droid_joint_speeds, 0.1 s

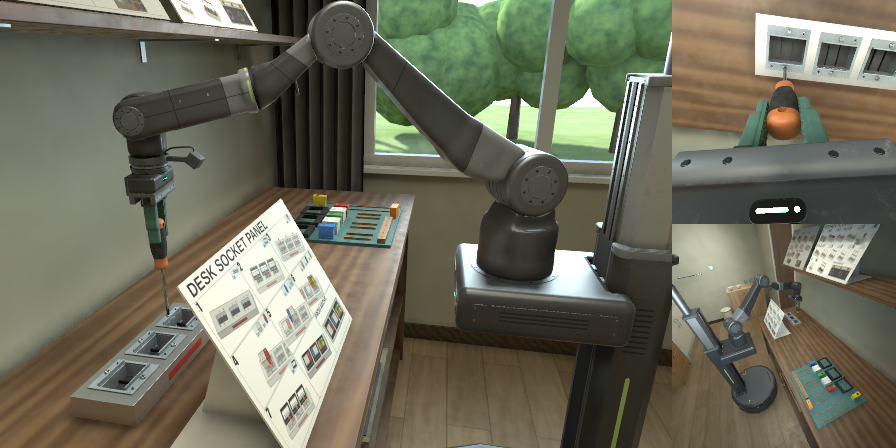R joints -19 61 42 0 77 8, 736 168 220, 0 0 -100, -20 98 0, 31. Torso joints 520. Base. Camera 216 979 541, 20 -93 -32, -98 -21 0

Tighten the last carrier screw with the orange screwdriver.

[0.01, -0.03, 0.05, 0.03, -0.05, 1.48, 0.81, 0.000, 0.000, 0.000, 0.00]
